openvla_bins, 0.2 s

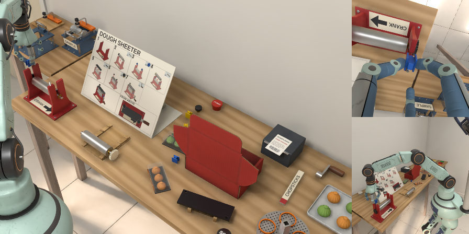R -599 -235 1776, -2 75 66, -55 -56 62, 47, tips 0 -17 146, 13 9 146, -53 31 147. Base. Camera 2076, 0 -73 -69

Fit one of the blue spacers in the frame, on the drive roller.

128 134 133 128 128 128 57 128 128 128 128 128 128 128 128 128 128 128 128
